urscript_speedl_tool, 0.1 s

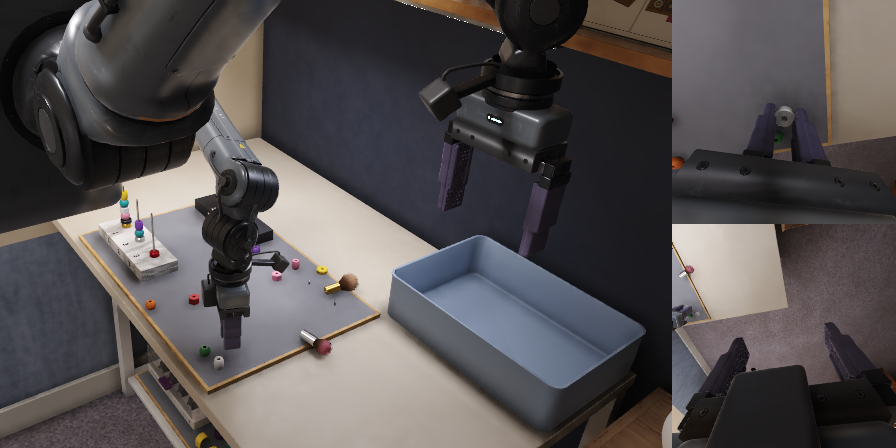R 176 306 573, 0 100 0, 63 0 -78, 94. L -127 746 899, 0 100 0, 29 0 -96, 23. Base. Camera 792, 4 49 87, 100 -7 0

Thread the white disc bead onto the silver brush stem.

speedl(in_tool([0.000, 0.000, 0.000, 0.00, 0.00, 0.00]), a=5) # right
rq_move(0) # right
speedl(in_tool([-0.081, -0.178, -0.100, -0.01, -0.02, 0.31]), a=5) # left
rq_move(203) # left
set_base([0.000, 0.000, 0.00])
